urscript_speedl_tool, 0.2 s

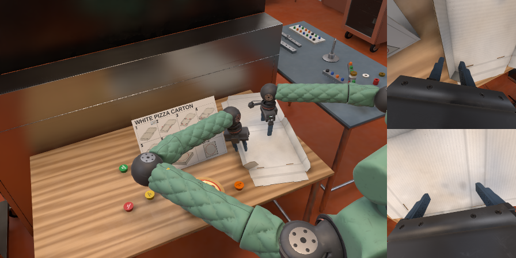R 310 1122 1294, 0 100 -1, -11 1 99, 110. L 163 1127 1140, 25 97 -2, 94 -25 -25, 36. Base. Camera 2023, -4 65 76, 100 6 0

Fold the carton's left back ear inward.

speedl(in_tool([0.173, 0.159, -0.004, 0.00, 0.00, 0.00]), a=5) # right
rq_move(0) # right
speedl(in_tool([-0.015, -0.030, 0.023, -0.17, 0.17, -1.05]), a=5) # left
rq_move(172) # left
set_base([0.000, 0.000, 0.00])
